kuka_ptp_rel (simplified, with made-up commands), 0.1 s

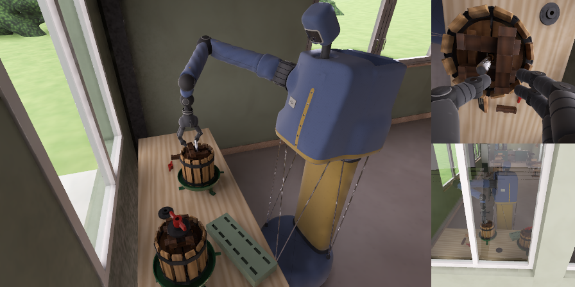R joints 112 56 -119 123 -73 3 158, 638 -335 329, 4 2 -100, 100 -7 3, 41, tips 0 -33 176, 15 31 178, -15 31 178. Torso joints 778. Base. Camera 890 893 1095, -27 -80 -54, -94 34 -4

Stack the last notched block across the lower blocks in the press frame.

PTP_REL {A1 1.06, A2 0.66, A3 -0.49, A4 -0.28, A5 -0.48, A6 0.78, A7 -4.77}
GRIP(41.9)
